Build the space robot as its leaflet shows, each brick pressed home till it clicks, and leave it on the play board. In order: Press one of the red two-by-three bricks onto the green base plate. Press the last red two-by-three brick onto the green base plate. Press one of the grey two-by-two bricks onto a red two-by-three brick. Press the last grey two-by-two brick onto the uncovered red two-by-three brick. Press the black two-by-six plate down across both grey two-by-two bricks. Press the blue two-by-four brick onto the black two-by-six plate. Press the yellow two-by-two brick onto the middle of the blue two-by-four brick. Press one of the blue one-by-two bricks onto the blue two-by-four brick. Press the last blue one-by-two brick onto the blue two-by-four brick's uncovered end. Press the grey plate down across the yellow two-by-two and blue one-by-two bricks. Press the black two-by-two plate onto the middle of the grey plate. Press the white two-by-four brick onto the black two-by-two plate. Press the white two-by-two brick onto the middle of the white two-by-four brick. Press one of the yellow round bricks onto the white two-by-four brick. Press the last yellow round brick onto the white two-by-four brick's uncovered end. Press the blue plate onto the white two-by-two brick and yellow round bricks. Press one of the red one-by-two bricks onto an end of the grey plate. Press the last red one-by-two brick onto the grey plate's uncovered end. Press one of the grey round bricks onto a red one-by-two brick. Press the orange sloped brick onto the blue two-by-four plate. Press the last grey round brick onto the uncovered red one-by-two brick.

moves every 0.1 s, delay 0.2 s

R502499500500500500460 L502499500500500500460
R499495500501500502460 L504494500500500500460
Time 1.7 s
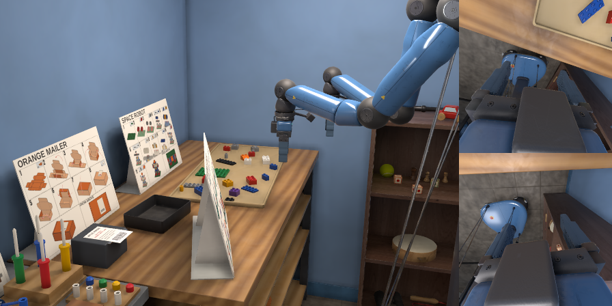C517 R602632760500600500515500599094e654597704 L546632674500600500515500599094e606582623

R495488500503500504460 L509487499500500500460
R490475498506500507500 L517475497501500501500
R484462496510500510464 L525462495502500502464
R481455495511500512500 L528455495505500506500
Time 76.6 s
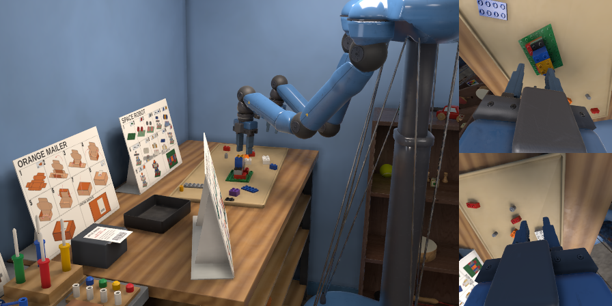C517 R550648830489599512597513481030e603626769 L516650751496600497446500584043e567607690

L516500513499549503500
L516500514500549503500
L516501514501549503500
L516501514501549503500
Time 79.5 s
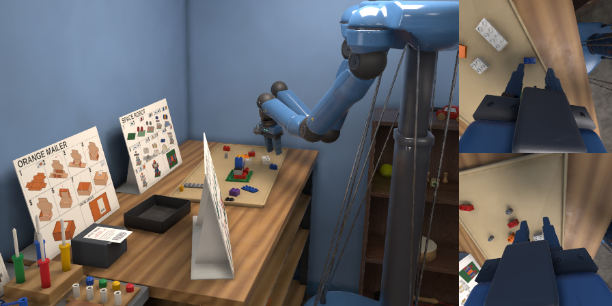C517 R550658830489599512597513481030e603636769 L548661775519597515561500421043e574616697

R501506499e498512502 L500506500e500512501
hold
R500499500
hold
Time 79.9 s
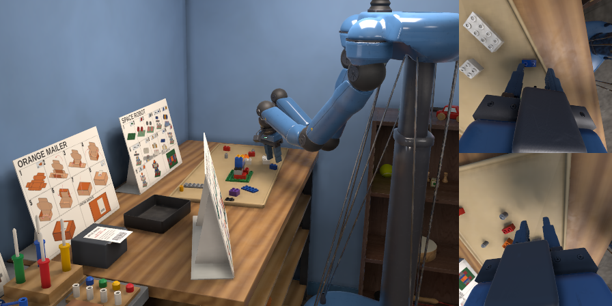C517 R550663830489599512597513481030e603642769 L548666775519597515561500421043e574621697

hold
L501503506500494500500
L502506512500489500500
L502511513500489500500
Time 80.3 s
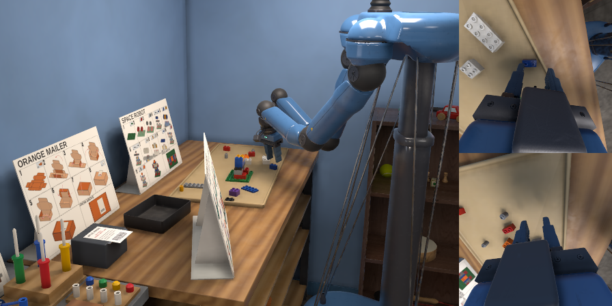C517 R550663830489599512597513481030e603641769 L548666776519597515562500422043e574621697

L502515510500491500500
L502514505500495500500
L501511501
hold
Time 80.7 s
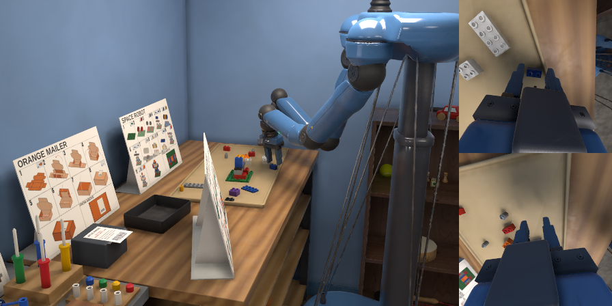C517 R550663830489599512597513481030e603641769 L549671781517597517573500432043e575620699

L500502499
L500500500500500500460
L500500500500500500460
L500500500500500500460
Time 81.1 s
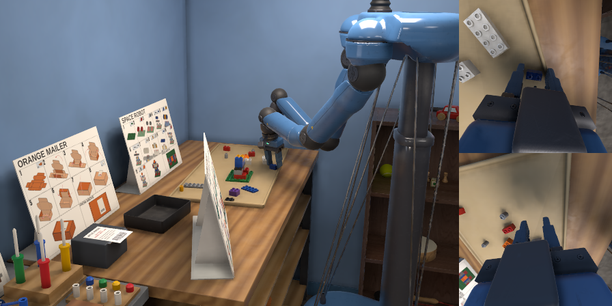C517 R550663830489599512597513481030e603641769 L549673781517597518574500432043e575620699

L500500500500500500460
hold
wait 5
L499491499
L495482497500498500500
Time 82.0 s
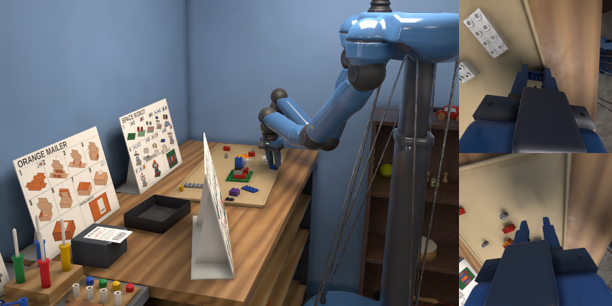C517 R550663830489599512597513481030e603641769 L549673781517597518574500432030e575620699

L482478490500492500500
L468478483500486500500
L458477478500482500500
L453477475500481500500
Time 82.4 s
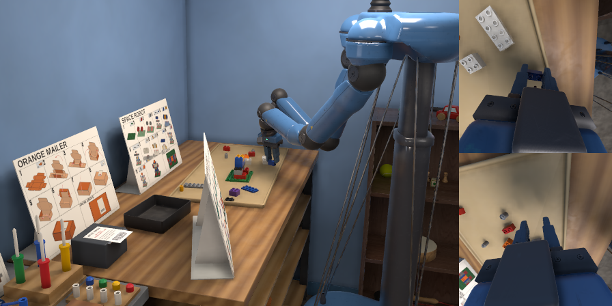C517 R550663830489599512597513481030e603641769 L544666778515597519579500439030e572620697

L452477475500481500500
L455478476500481500500
L463482480499484500500
L472488485499488500500
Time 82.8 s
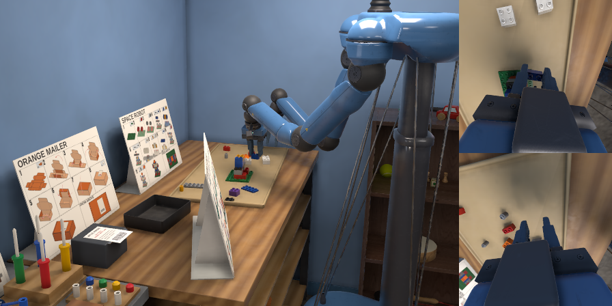C517 R550663830489599512597513481030e603641769 L523656767509597523593500464030e564619692

L484499492500493501500
L493507496500497501500
L498507499500499500500
hold
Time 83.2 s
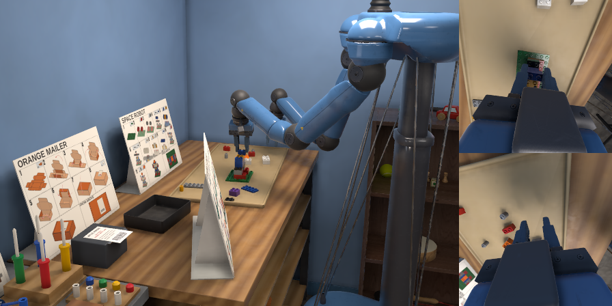C517 R550663830489599512597513481030e603641769 L512653762505597524598500479030e561619691

hold
hold
L500500498
L500501497
L500501498500499500500
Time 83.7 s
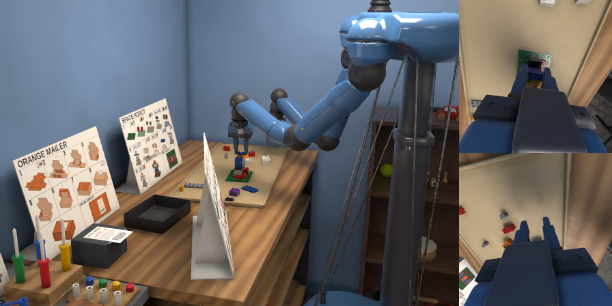C517 R550663830489599512597513481030e603641769 L512654762505597524598500480030e561619690

L500501500
L500502500
L500502500
L500504500
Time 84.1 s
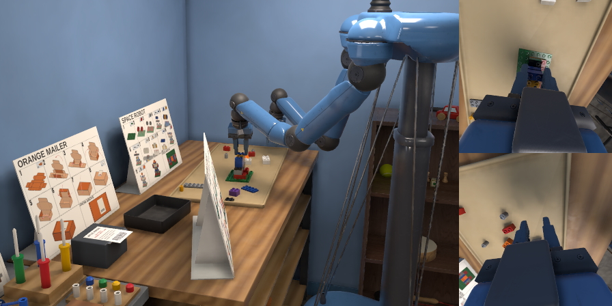C517 R550663830489599512597513481030e603641769 L512655761505597524598500481030e561619690

L500506500
hold
hold
L500502500
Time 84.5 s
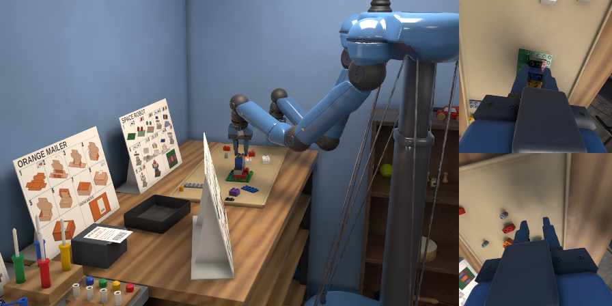C517 R550663830489599512597513481030e603641769 L512656761505597524598500481030e561619690

L500501500500500500513
L500500500
hold
hold
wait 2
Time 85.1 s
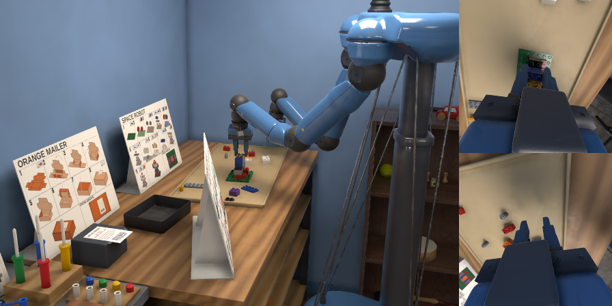C517 R550663830489599512597513481030e603641769 L512656761505597524598500481040e561619690

L500498500
L500490500
L499482499500499500500
L492483492498491500500
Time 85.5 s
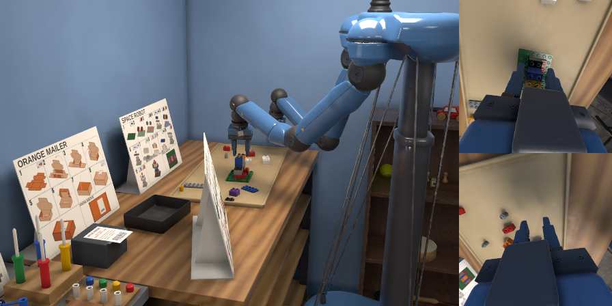C517 R550663830489599512597513481030e603641769 L512655761505597524598500481043e561619690

L482488483497481500500
L470495472495468500500
L460502463493458499500
L456510459493454497500
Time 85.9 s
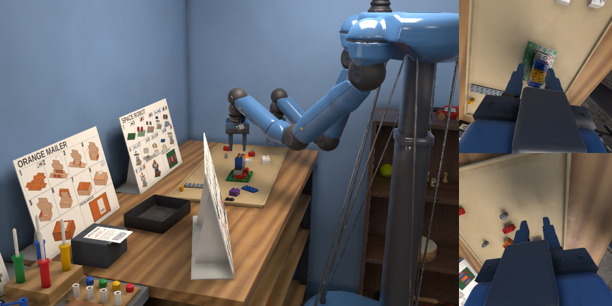C517 R550663830489599512597513481030e603641769 L504649754498598520600500509043e558618689

L457517459493453497500
L458523459494453496500
L461526461495456495500
L466525466496461496500
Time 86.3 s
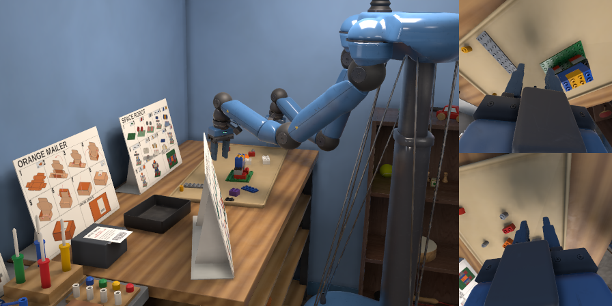C517 R550663830489599512597513481030e603641769 L485656736494600506569499573043e550614684

L472521472498467496500
L480514480499476497500
L488508488499486499500
L495504496500494500500
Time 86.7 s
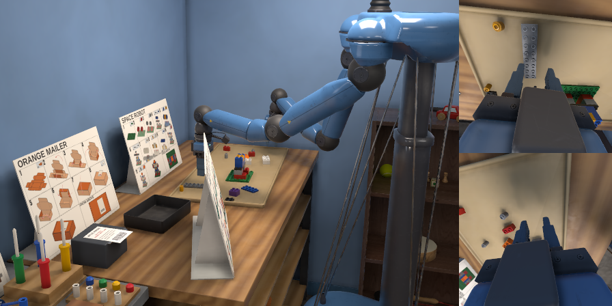C517 R550663830489599512597513481030e603641769 L473665725499600500528500596043e542608682

L499500499500498500500
hold
hold
L500506501500499500500
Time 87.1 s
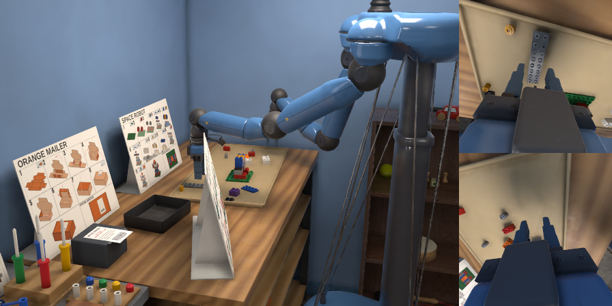C517 R550663830489599512597513481030e603641769 L471666723500600500519500598043e539605681

L499513501
L500518501500499500500
L500520501
L500516500
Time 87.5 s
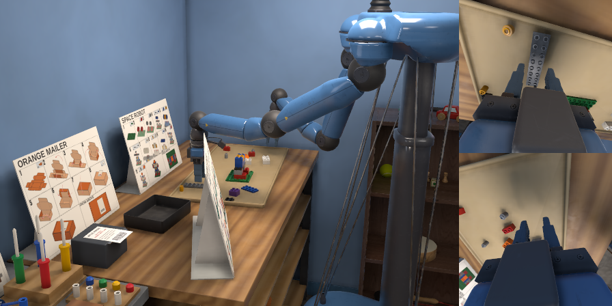C517 R550663830489599512597513481030e603641769 L470672723500600500518500598043e538604682

L500510500
hold
L500501500
L500500500501499500460
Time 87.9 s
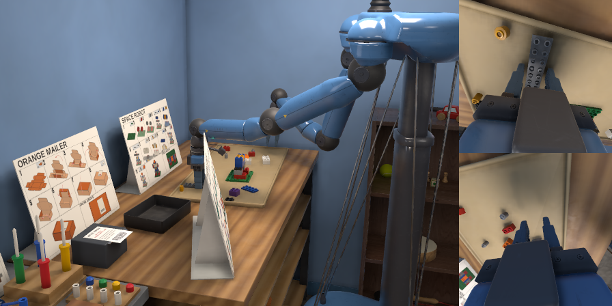C517 R550663830489599512597513481030e603641769 L470677723500600500518500598043e537602683

L500499500501499500460
L500499499500500500460
hold
L501500500
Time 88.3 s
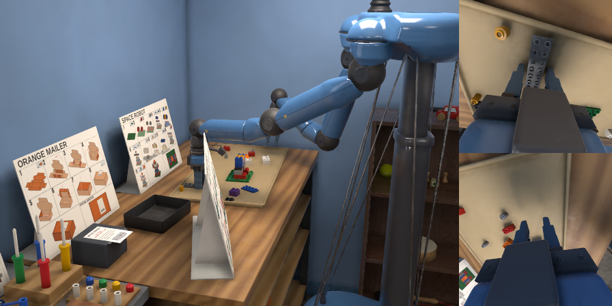C517 R550663830489599512597513481030e603641769 L470677723500600500517500599043e537602682

L501500500500500500467
L500500500
L500500500
hold
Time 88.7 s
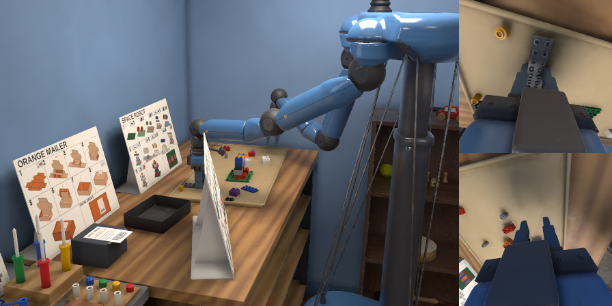C517 R550663830489599512597513481030e603641769 L470677723500600500517500599030e537602682

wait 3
R500498500 L500498500
R500492500e499492501 L500492500e500492500
R500484500e499483500 L500484500e500484500
R500477500e499479501 L500477500e501481500
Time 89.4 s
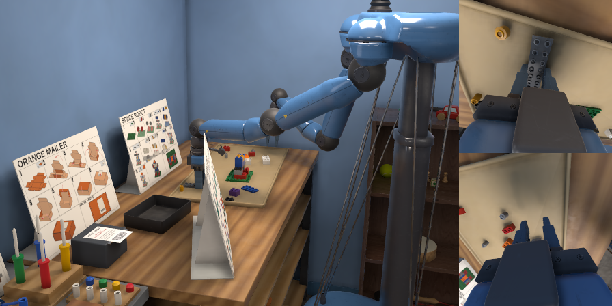C517 R550663830489599512597513481030e603641769 L470676723500600500517500599030e537603682

R501474499e498479502 L501474499e502483499
R501477499e499479501 L501477499e501482500
R500480500e500479500 L500480500e500480500
R500482500e500480500 L500481500e500479500
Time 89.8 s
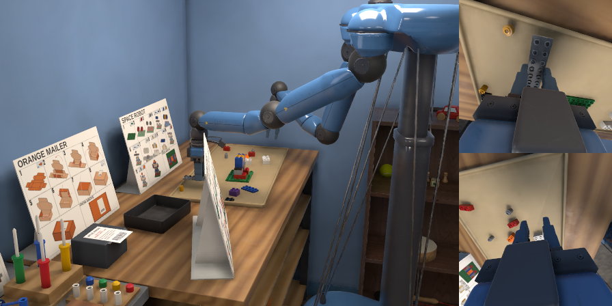C517 R550654830489599512597513481030e603633770 L470667723500600500517500599030e538595682

R500480500e500480500 L500479500e500480500
R500480500e500480500 L500480500e500480500
R500484500e501481499 L501485500e499478501
R501492500e502486498 L501492500e499483501
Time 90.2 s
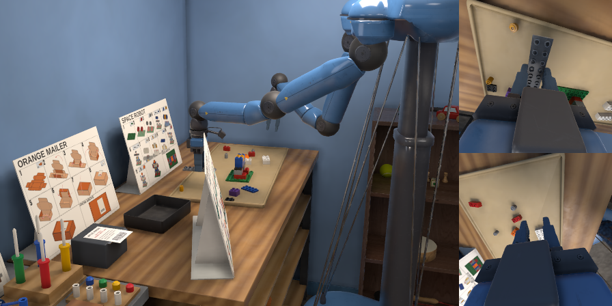C517 R550645830489599512597513481030e603624770 L470658723500600500517500599030e538586682

hold
R500500500
L499500500
hold
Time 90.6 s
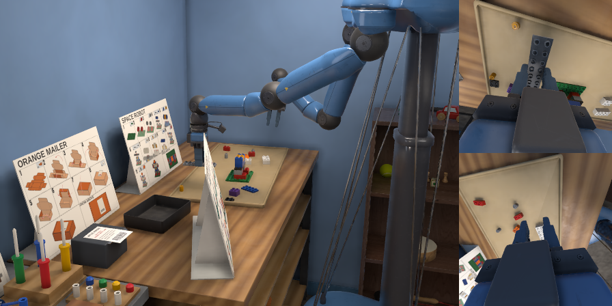C517 R550641830489599512597513481030e603619769 L471654723500600500517500599030e538580682

L500499500
L506498504500493500500
L514497511500484500500
L527496520500472500500
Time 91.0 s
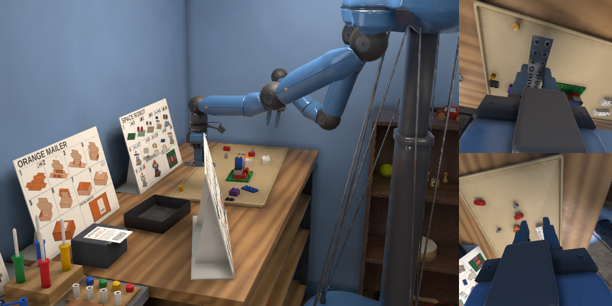C517 R550641830489599512597513481030e603619769 L470654723500600500517500599030e537580682

L538494529500459500500
L544494534499452500500
L545494535500451500500
L544494534500451500500
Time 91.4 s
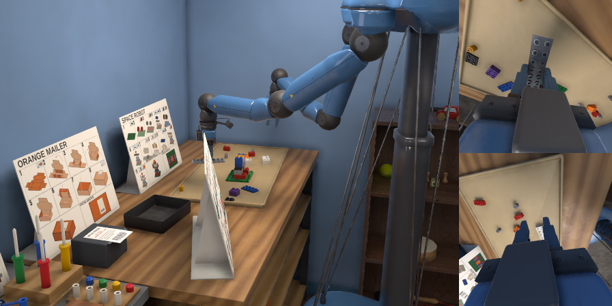C517 R550641830489599512597513481030e603619769 L484652733500600500466500594030e549590686

L544494533500451499500
L538495529500457499500
L530498523500466500500
L519503515501478500500
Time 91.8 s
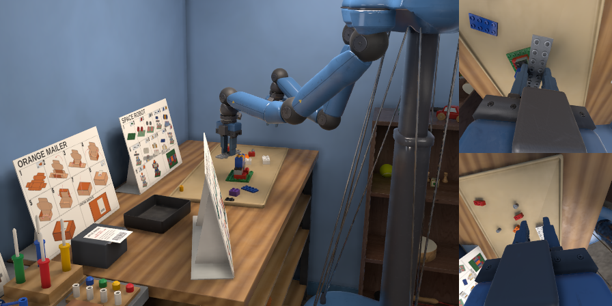C517 R550641830489599512597513481030e603619769 L503650748500600500412500547030e559595691

L509509506501489500500
L503508501
hold
hold
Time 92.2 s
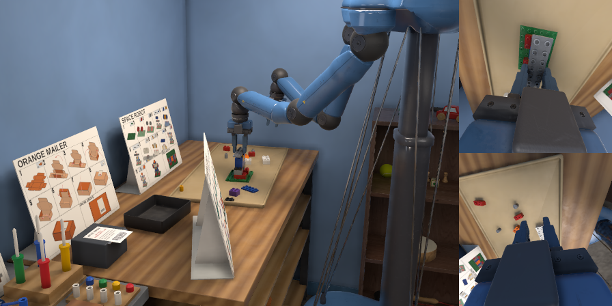C517 R550641830489599512597513481030e603619769 L510652753500600500402500520030e562596692

L500500500
hold
L500500500
L500501500
hold
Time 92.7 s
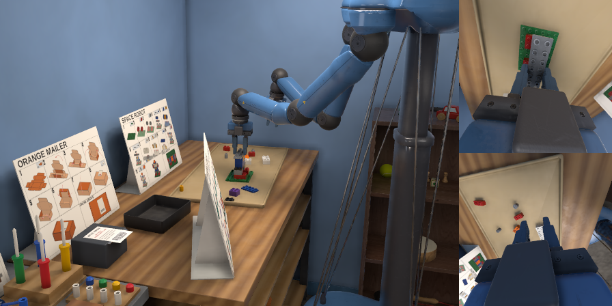C517 R550641830489599512597513481030e603619769 L510652753500600500402500520030e562596692

L500501500
L500501500500499500500
L500502500
L500503500
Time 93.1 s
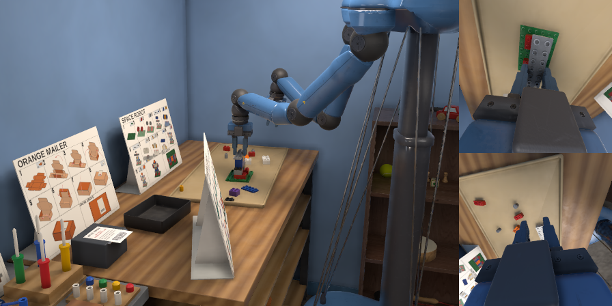C517 R550641830489599512597513481030e603619769 L510653753500600500402500520030e562596692

L500504500
L500508500
L500512500
L500513499
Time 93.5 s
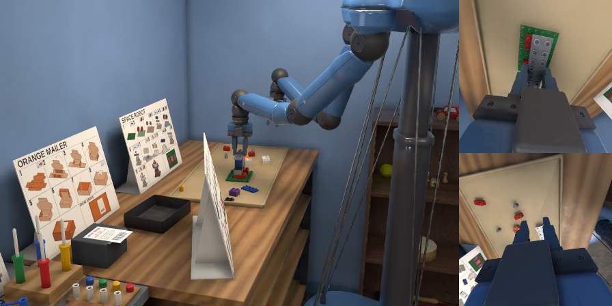C517 R550640830489599512597513481030e603619769 L510653753500600500402499520030e562595692

hold
hold
L501505499
L501501500499500499512
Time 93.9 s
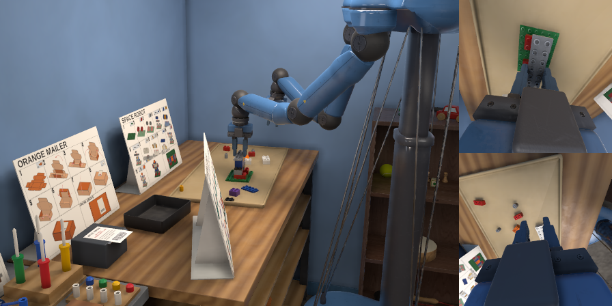C517 R550640830489599512597513481030e603619769 L510654753499600501402499520030e562595692

hold
hold
L501500499500500500500
hold
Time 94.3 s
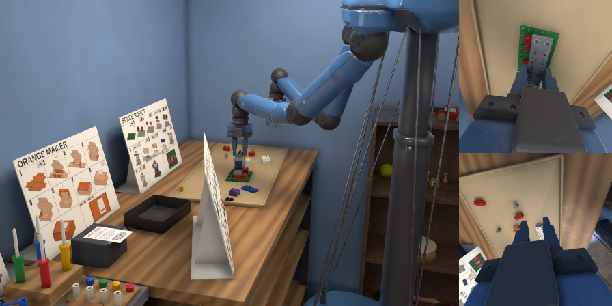C517 R550641830489599512597513481030e603619769 L510655754500600500402500520042e562596692

L500496499
L500493499
L500493500
L500494500
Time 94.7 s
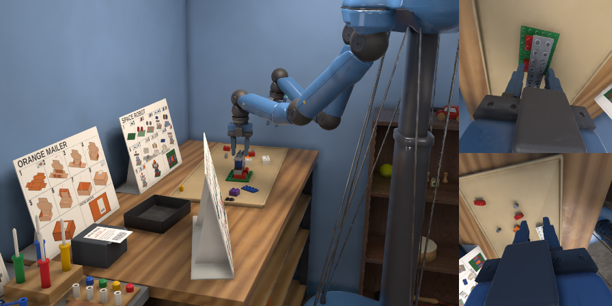C517 R550641830489599512597513481030e603619769 L510653753500600500402500520042e562596692

L500496500
hold
L500500500500500500470
hold
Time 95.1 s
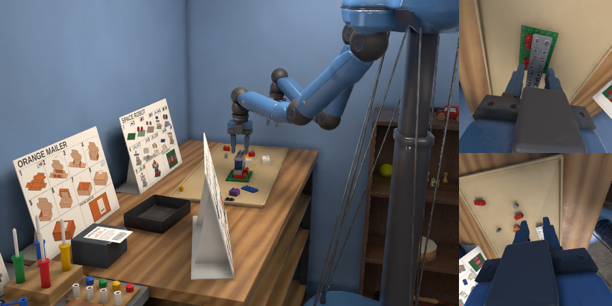C517 R550641830489599512597513481030e603619769 L510651753500600500402500520042e562596692

hold
hold
hold
hold
hold
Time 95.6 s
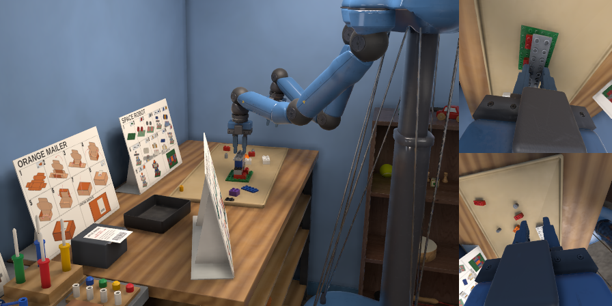C517 R550641830489599512597513481030e603619769 L510651753500600500402500520012e562595692

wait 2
L500504500
L500508500
L500510499
L500513499
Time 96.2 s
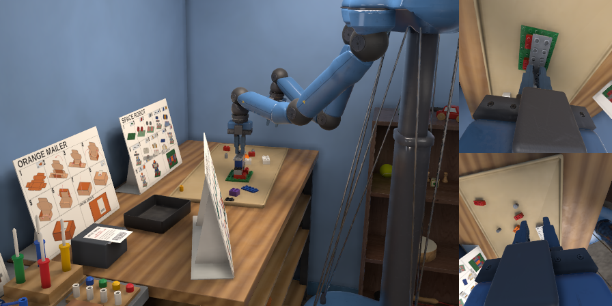C517 R550641830489599512597513481030e603619769 L510652753500600500402500520012e562595692

L500514499
hold
hold
L501509499
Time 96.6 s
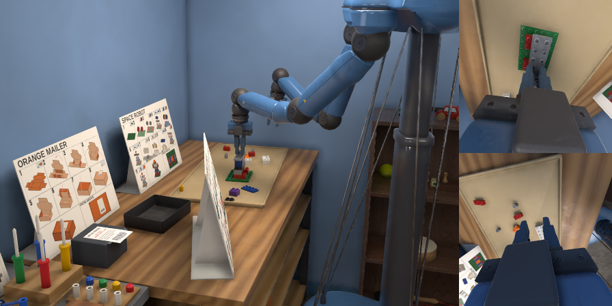C517 R550640830489599512597513481030e603619769 L510652753500600500402500520012e561595693

L501504499
L500501499
L500497499
L500490495
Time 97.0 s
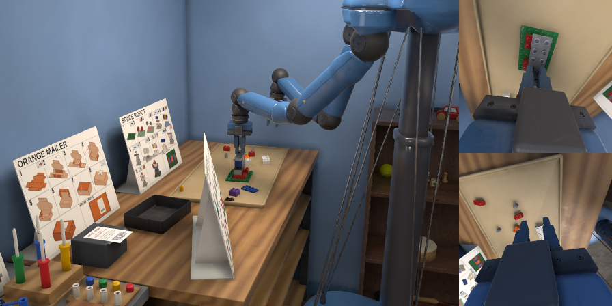C517 R550641830489599512597513481030e603619769 L510652753500600500402500520012e562595692

L499485488500501500526
L496490469500501500500
L492497451
L491504441500501500500
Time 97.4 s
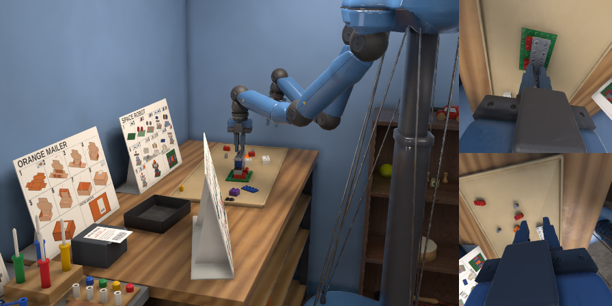C517 R550641830489599512597513481030e603619769 L510648749500600500402500521014e562599688

L491508437
L491515437499501500500
L491521439499501500500
L491524440500501500500
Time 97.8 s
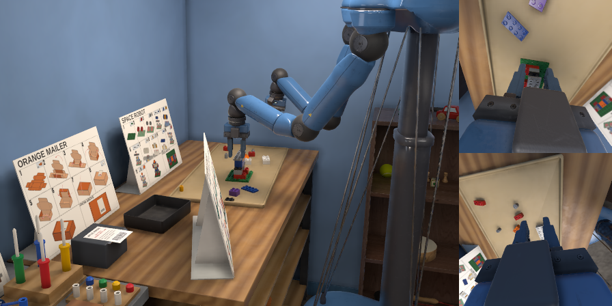C517 R550641830489599512597513481030e603619769 L506649727500600501402500521038e565608675

L491525442500501500500
L493524448499501500500
L494521455499501500500
L495515468
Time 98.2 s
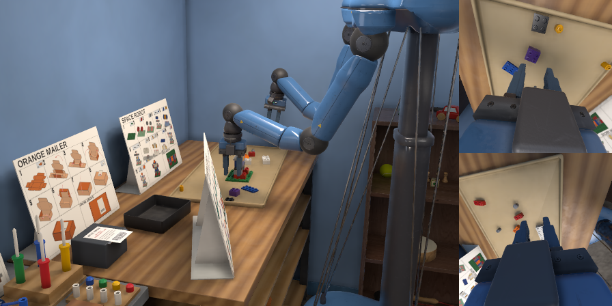C517 R550641830489599512597513481030e603619769 L501661698500600501403500523038e571615659

L497509481
L499504492
L500500498
L500499500
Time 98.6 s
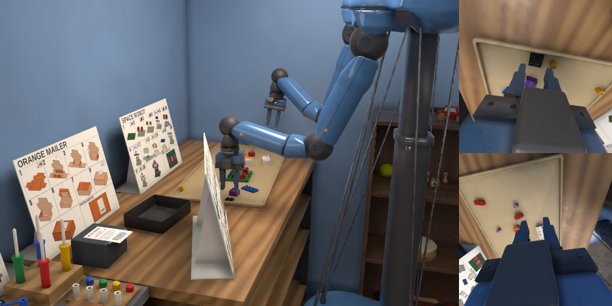C517 R550641830489599512597513481030e603619769 L499667685500600500403500524038e573617655

hold
L500501500500501500500
L500506500
L499512500500501500500
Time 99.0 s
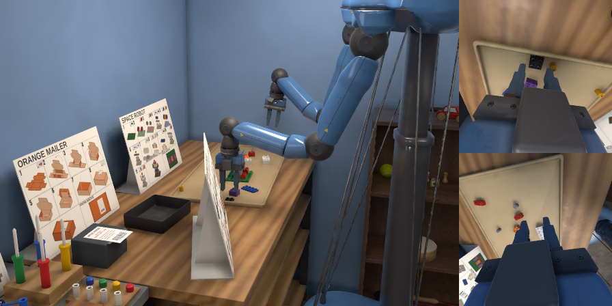C517 R550641830489599512597513481030e603619769 L499667685500600500403500524038e573617655

R500500500 L499517500500502500500
L499519500
L500516500
L501511500
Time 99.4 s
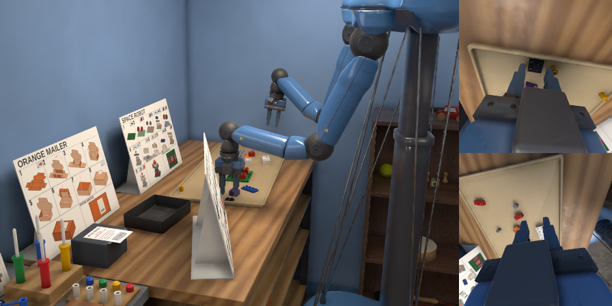C517 R550641830489599512597513481030e603619769 L499673685500600500404500527038e573617655

L501505500
hold
hold
L500500500500500500461
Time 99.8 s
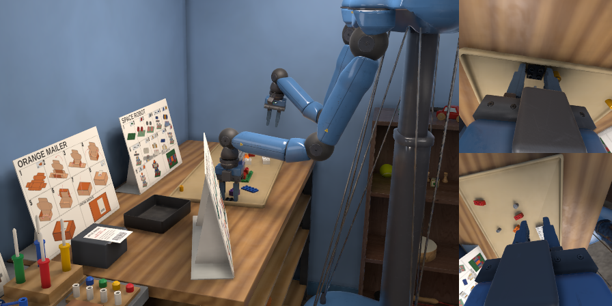C517 R550641830489599512597513481030e603619769 L499677685500600500404500527038e573617655

hold
hold
hold
hold
hold
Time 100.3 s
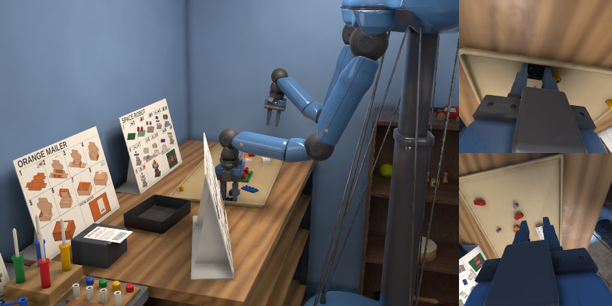C517 R550641830489599512597513481030e603619769 L499677685500600500404500527030e573617655

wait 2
L500491501
L501481506
L504474521500499500500
L506471537
L507470547500499500500
